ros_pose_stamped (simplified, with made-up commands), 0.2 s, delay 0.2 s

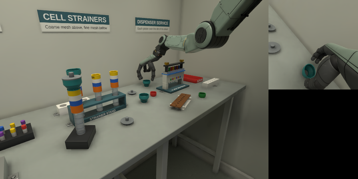R 762 162 61, 0 0 -100, 70 71 0, 69, tips 19 12 148, 31 100 150, 8 100 150, -13 49 79. Base. Camera -181 452 320, 92 -20 -33, -22 -98 -3
pose: {position: {x: 0.7623, y: 0.1625, z: 0.0611}, orientation: {x: 0.380, y: 0.925, z: 0.000, w: 0.001}}
gripper: {position: 0.0690}
thumb: {thumb_x: 0.0194, thumb_y: 0.0122, thumb_z: 0.1484}
index: {index_x: 0.0310, index_y: 0.1004, index_z: 0.1502}
middle: {middle_x: 0.0079, middle_y: 0.1001, middle_z: 0.1497}
ring: {ring_x: -0.0133, ring_y: 0.0486, ring_z: 0.0794}
base: {forward: 0.0000, left: 0.0000, turn_left: 0.000}

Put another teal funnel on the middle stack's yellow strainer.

pose: {position: {x: 0.7614, y: 0.1623, z: 0.0406}, orientation: {x: 0.380, y: 0.925, z: 0.000, w: 0.001}}
gripper: {position: 0.0416}
thumb: {thumb_x: 0.0195, thumb_y: 0.0277, thumb_z: 0.1484}
index: {index_x: 0.0310, index_y: 0.0852, index_z: 0.1502}
middle: {middle_x: 0.0079, middle_y: 0.0850, middle_z: 0.1498}
ring: {ring_x: -0.0133, ring_y: 0.0486, ring_z: 0.0789}
